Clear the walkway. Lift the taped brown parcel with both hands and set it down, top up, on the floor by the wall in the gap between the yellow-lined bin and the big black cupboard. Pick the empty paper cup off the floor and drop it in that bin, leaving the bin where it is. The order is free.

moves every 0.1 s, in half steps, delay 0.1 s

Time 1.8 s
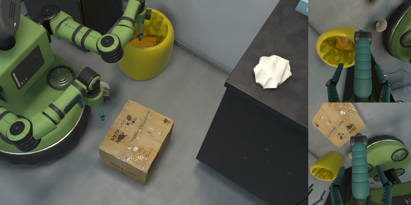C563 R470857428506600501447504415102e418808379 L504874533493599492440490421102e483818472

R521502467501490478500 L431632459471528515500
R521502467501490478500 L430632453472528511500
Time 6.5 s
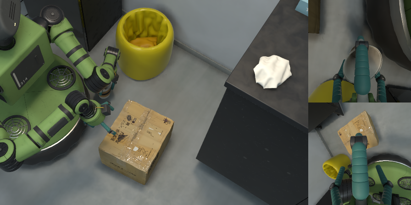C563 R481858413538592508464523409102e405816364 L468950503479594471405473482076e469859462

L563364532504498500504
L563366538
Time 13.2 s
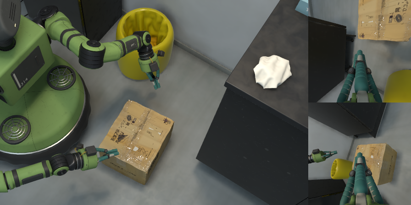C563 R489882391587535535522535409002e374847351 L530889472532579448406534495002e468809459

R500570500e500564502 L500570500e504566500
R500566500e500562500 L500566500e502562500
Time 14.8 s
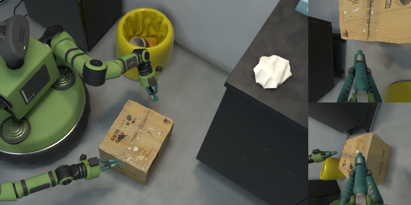C563 R489913391587535535522535409002e373880351 L530920472532579448406534495002e467842459

R502526504 L498520498500502500500
R502550506 L498536496
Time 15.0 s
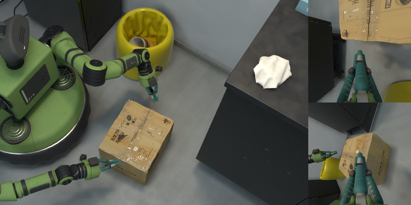C563 R489913391587535535522535409002e373880351 L530920472532579448406534495002e467842459

R504578508500500498500 L496556494
R504592508 L496566492500502500500
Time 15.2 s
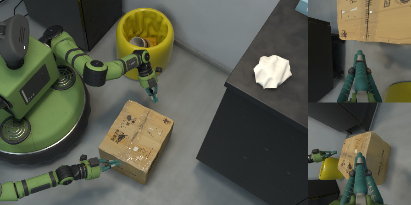C563 R489919392587535535522535409002e374883352 L530924471532579448406534495002e468844459

R504598510 L496572492
R504600510 L496572492
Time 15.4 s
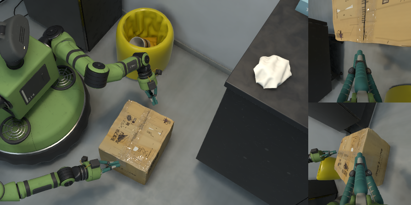C563 R489924393587535535522535409002e375885353 L530928471531579448406534496002e469846459

R504590510 L496566492
R504576510 L496556492
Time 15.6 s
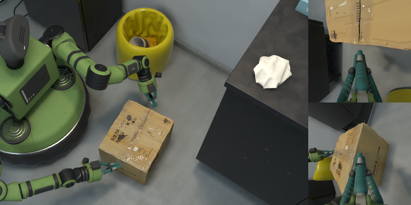C563 R490931394587534535522535409002e375890354 L530933470531579448406534496002e470849459

R507554516 L493540486
R513532525 L487524477
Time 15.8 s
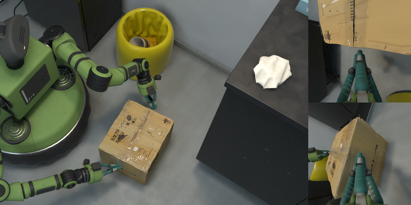C563 R490938395587535535522535409002e377895356 L529938469531579448406534496002e471853458

R515516529 L483512471
R515506529 L483504471
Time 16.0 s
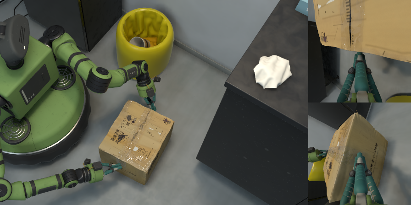C563 R491940397587535535522535409002e378898358 L528939467531579448406534496002e470854457

R513502525 L485502473e484492489
R515502529 L483502469e488486494
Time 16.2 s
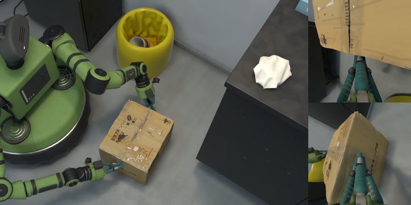C563 R491940397588535534522534409002e377899359 L528939467533580449407535495002e469854456

R515502529502498500500 Le494488498
hold
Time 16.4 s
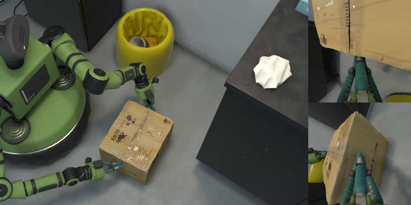C563 R491940397588535533521534408002e377901359 L528939467534580451407536494002e468853456

hold
hold
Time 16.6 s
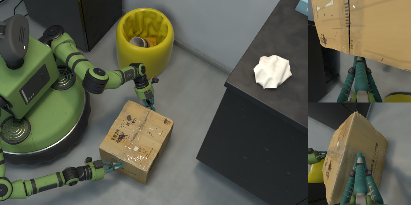C563 R491940397588535533521534408002e377901359 L528939467534580451407536494002e468852456

hold
R513490529 L485492471
R515474529 L487474471e490476500
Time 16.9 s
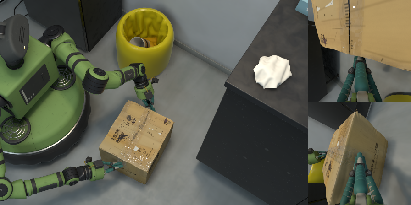C563 R492940397588535533521534408002e377901360 L528939467534580451407536494002e468852456

R517440533 L489442476e488444508
R521406539 L495408482e487418518
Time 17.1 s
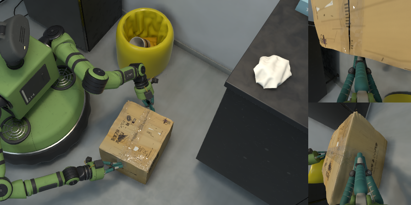C563 R492940397587537532520534408002e377901360 L527939466533581452407535495002e467851455

R528378549 L504390492e491412526
R532378557 L508392498
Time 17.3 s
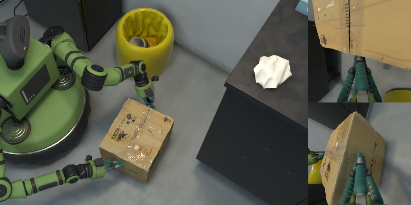C563 R492934398587538532519534408002e377901359 L528932467534581452407536495002e466846456

R528408555 L506422496
R522438547 L500450490
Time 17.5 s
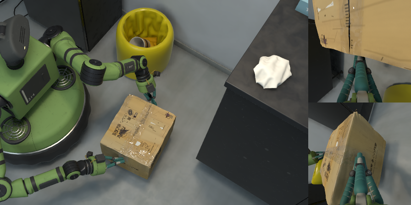C563 R494926400587538532519534408002e378899359 L529924469533581452407535495002e466840458

L495476482
hold
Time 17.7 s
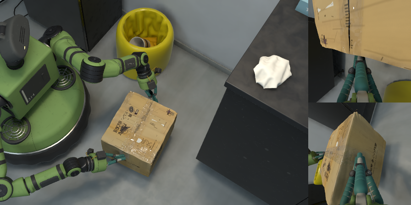C563 R495922401587537531519533408002e379899359 L530921470533581452407535495002e466837460

hold
hold
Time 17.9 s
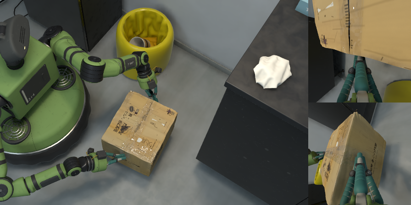C563 R495922401587537532519534408002e380899359 L530921470533581451407535495002e466837460

R522484547 L502494490
R536486563 L514496505492506502500
R555486588 L533496529
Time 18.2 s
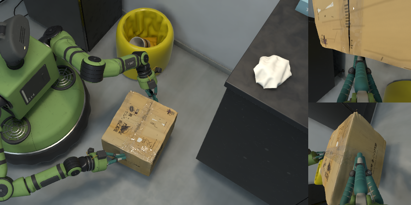C563 R495922401587537532519534408002e380899359 L530920470533581451407535495002e466837460

R568488605 L546496546
R581486623 L562498564
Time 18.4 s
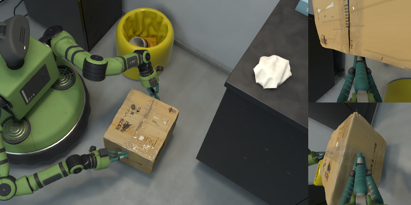C563 R499923406587537531519533408002e386902363 L534921475534581452407535494002e471838464

R591486633504492494500 L569500575492506502500
R597488642 L577500583
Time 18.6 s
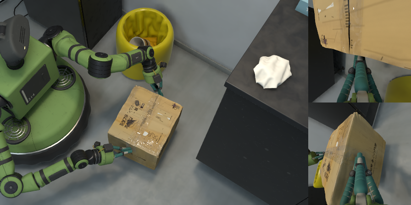C563 R503923410587537531519533408002e389904365 L537921479533581451407535495002e474838467

R599490644 L579502587
R599490646 L583502589
